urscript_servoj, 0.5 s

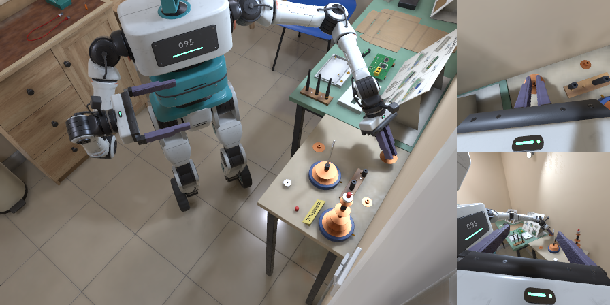R joints 29 23 9 123 -69 88 -13, 368 -91 396, 3 100 -7, 97 -5 -24, 128. L joints 42 72 -53 87 -128 50 43, 572 545 55, 57 21 -80, 35 -94 0, 13. Torso joints 391. Base. Camera 1034 -142 1074, -56 14 -82, 36 93 -8
servoj([0.5084, 0.4045, 0.1607, 2.1381, -1.2037, 1.5322, -0.2330]) # right
rq_move(0) # right
servoj([0.7279, 1.2527, -0.9264, 1.5162, -2.2369, 0.8678, 0.7588]) # left
rq_move(229) # left
set_torso([0.391])
set_base([0.000, 0.000, 0.0000])

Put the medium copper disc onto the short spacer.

servoj([0.8335, 1.3029, -0.8569, 1.8142, -2.2063, 1.1312, 0.8230]) # left
rq_move(255) # left
set_base([0.000, 0.000, 0.0001])
